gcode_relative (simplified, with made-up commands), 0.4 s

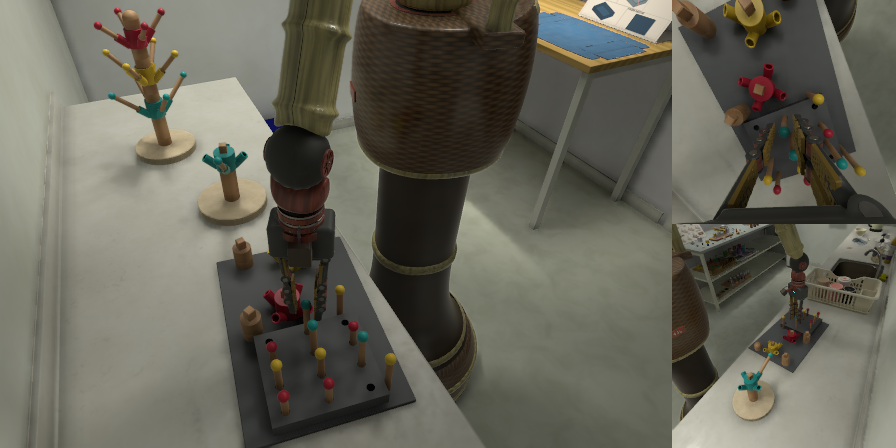R 366 508 111, 2 -1 -100, -98 18 -2, 29. Base. Camera 385 1003 697, -11 -75 -65, -99 15 -1

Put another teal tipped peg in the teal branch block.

G91 G1 X1.1 Y0.5 Z-43.6 A-0.4 B-0.3 C0.0 S6.7
